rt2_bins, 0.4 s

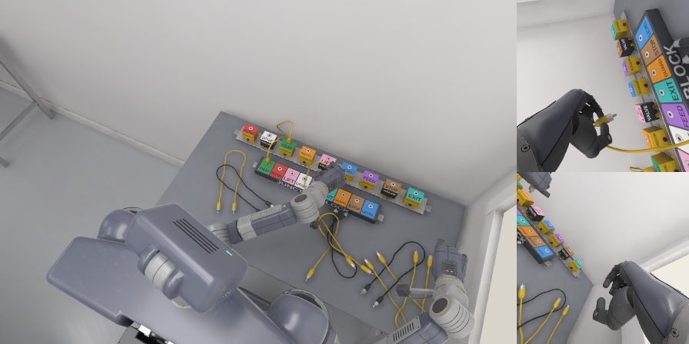R 433 -500 242, 38 -17 -91, 91 24 34, 11, tips 17 29 106, 17 65 108, 6 43 74, -10 40 66, -22 39 60. L 606 -114 185, 74 46 -49, -57 82 -8, 3, tips 19 -33 106, 18 -57 108, 7 -45 63, -11 -44 55, -23 -42 50. Base. Camera -16 -199 1236, 42 24 -87, 45 -89 -3

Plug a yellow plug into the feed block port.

0 128 128 128 128 128 128 225 128 128 128 128 128 128 128 128 128 128 128 128 128 128 128 143 147 77 139 132 128 255 128 128 128 128 128 128 128 128 128 128 128 128 128 128 128 128 128 128
